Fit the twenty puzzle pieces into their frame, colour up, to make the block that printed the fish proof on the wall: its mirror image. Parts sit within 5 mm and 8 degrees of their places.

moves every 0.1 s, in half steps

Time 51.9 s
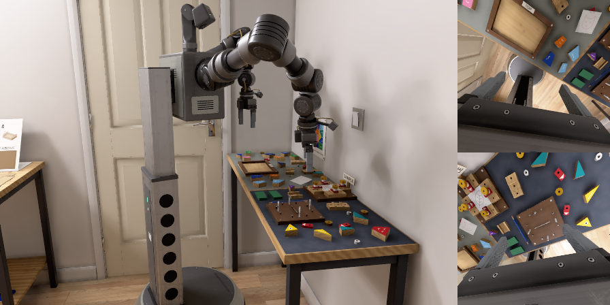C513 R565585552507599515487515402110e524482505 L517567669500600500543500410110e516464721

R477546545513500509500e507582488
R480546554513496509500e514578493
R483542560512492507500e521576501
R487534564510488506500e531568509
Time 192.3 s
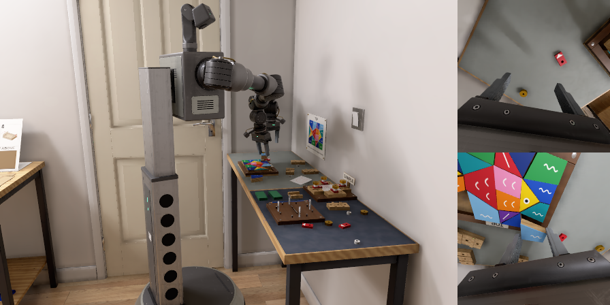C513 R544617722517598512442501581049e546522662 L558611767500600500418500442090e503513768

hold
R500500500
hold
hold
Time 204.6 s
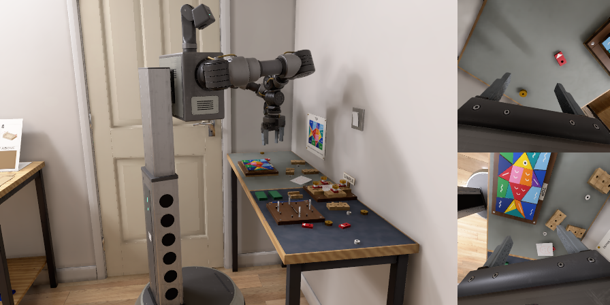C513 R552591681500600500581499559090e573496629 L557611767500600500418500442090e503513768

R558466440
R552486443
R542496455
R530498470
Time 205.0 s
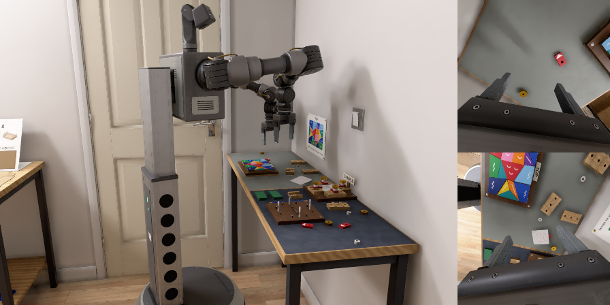C513 R563586669500600500581500559090e577493616 L558611767500600500418500442090e503513769

R515500486
R506500495
hold
hold
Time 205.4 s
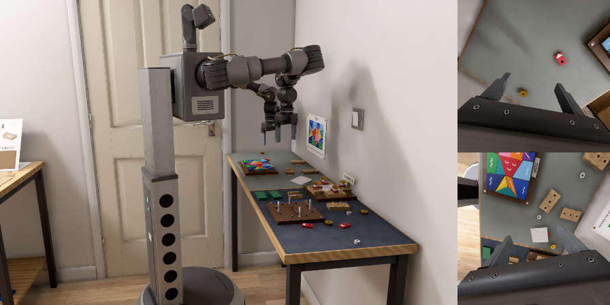C513 R565586668500600500581500559090e578493613 L558611767500600500418500442090e503513769

hold
hold
hold
hold
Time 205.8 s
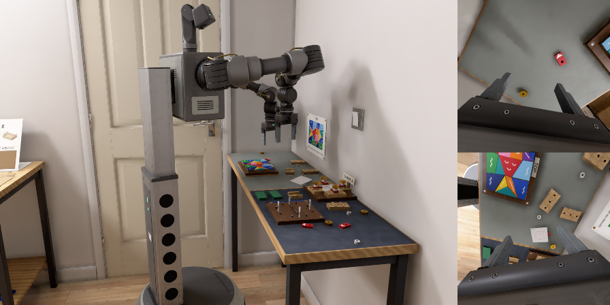C513 R565586668500600500581500559090e578493614 L558611767500600500418500442090e503513769

hold
hold
hold
hold
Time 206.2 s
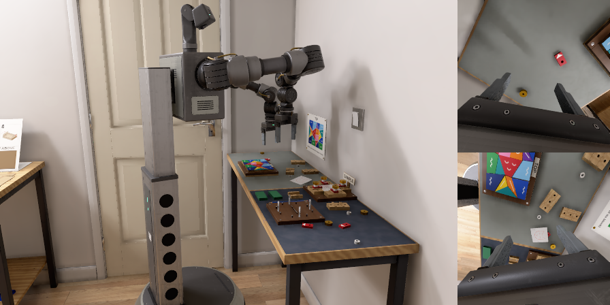C513 R565586668500600500581500559090e578493614 L558611767500600500418500442090e503513769

done
